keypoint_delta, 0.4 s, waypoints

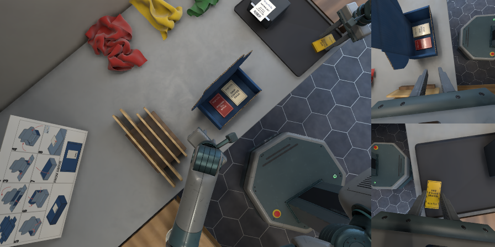R 579 1073 448, -21 97 -11, -41 1 91, 44. L 81 963 48, 10 96 27, 68 14 -72, 34. Base. Camera 1858, 0 99 10, 100 0 0

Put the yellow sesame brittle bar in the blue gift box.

R497408495485502521507500496 L500500501 B500500500
